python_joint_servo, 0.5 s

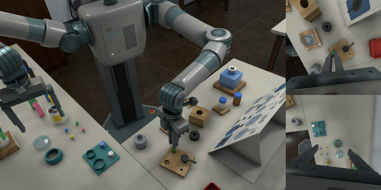R joints -8 125 8 119 120 -73 29, 438 -455 258, 0 0 -100, 0 -100 0, 128. L joints 89 9 -92 78 -91 87 -16, 651 -34 73, 0 0 -100, 100 9 0, 11. Torso joints 646. Base. Camera 1116 -310 833, -70 26 -67, 44 89 -11
right.servo_j([-0.132, 2.179, 0.135, 2.081, 2.102, -1.269, 0.512])
right.gripper.move(0.128)
left.servo_j([1.548, 0.149, -1.609, 1.362, -1.587, 1.525, -0.271])
left.gripper.move(0.011)
torso.move(0.646)
base.move(0.000, 0.000, 0.000)

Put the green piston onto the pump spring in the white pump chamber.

right.servo_j([-0.143, 2.175, 0.130, 2.090, 2.089, -1.254, 0.521])
left.servo_j([1.664, 0.319, -1.546, 1.577, -1.484, 1.623, -0.224])
left.gripper.move(0.009)
torso.move(0.653)
